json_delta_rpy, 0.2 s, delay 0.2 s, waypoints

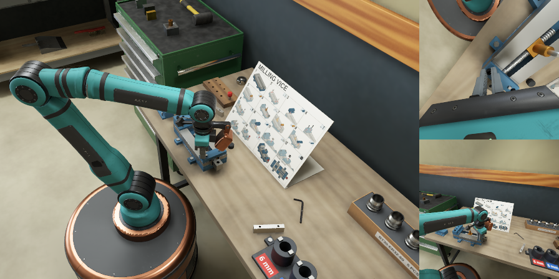R 291 -162 898, 0 0 -100, 57 82 0, 10. Camera -142 -941 1842, 36 62 -70, 87 -50 1

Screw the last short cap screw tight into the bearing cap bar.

{"arm": {"position": {"x": 0.0, "y": -0.1, "z": 1.4}, "rotation": {"roll": 0.0, "pitch": 0.0, "yaw": -59.4}, "grip": 0.00}}
